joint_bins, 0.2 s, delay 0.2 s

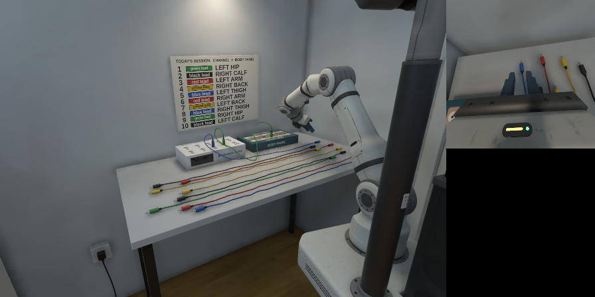R joints 1 35 82 -54 64 -76, 699 -179 90, 14 -74 -66, -98 -18 -1, 23. Torso joints 270. Base. Camera -399 573 427, 92 -22 -32, -24 -97 -4

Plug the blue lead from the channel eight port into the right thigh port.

129 130 129 126 126 130 54 128 128 128 128
